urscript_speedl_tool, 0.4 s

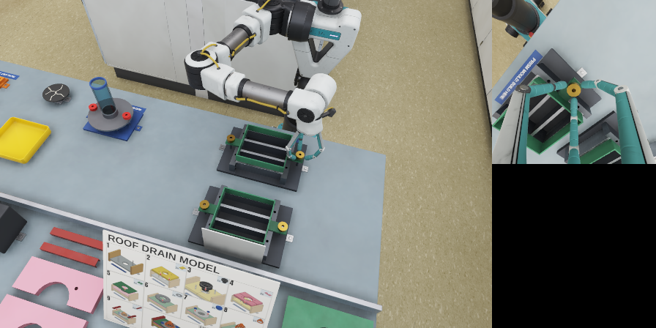R 229 931 681, 0 100 0, 0 0 -100, 35, tips 0 -24 199, 21 12 199, -21 12 199. Base. Camera 1861, 4 83 56, 100 -5 0

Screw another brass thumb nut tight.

speedl(in_tool([0.000, -0.001, 0.008, 0.00, 0.01, -1.16]), a=5)
rq_move(220)
set_thumb([0.000, 0.005, 0.004])
set_index([0.000, 0.001, 0.004])
set_middle([0.000, 0.001, 0.004])
set_base([0.000, 0.000, 0.000])
